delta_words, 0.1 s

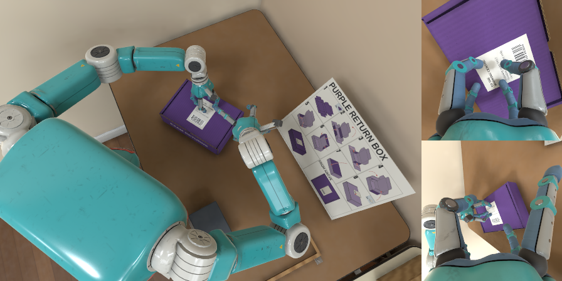R 99 772 341, -5 69 72, -42 64 -64, 70, tips 0 -42 123, 94 0 111, 0 41 123, -93 0 111. L -22 919 467, 15 95 -28, -26 -24 -94, 57, tips 0 29 123, 28 0 123, 0 -42 125, -28 0 124. Base. Camera 1018, -1 94 33, 100 1 0

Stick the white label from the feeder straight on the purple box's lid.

R right 1 tipaway 0t500500500i502500498m500500500r497500497 L left 2 down 2 near 1 tipaway 5 cw 6 tipleft 3 close 5t500500500i500500500m500506501r500500500 B500500500
